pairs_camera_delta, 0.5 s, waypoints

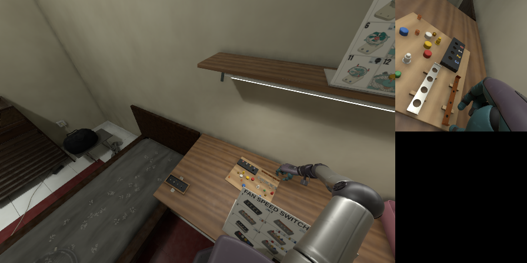R 561 306 888, 0 73 69, -65 -52 55, 15, tips 15 26 124, 15 68 125, 6 44 75, -10 40 66, -22 39 60. Base. Camera 896, 0 -73 -69

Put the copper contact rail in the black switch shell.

position x=-2 y=+26 z=+21 rotation rx=+0.4 ry=+0.6 rz=+0.0 grip=+1 thumb thumb_x=+0 thumb_y=+0 thumb_z=+1 index index_x=+0 index_y=+0 index_z=+0 middle middle_x=+0 middle_y=+0 middle_z=+0 ring ring_x=+0 ring_y=+0 ring_z=+0 little little_x=+0 little_y=+0 little_z=+0 | base forward=+0 left=+0 turn_left=+0.0
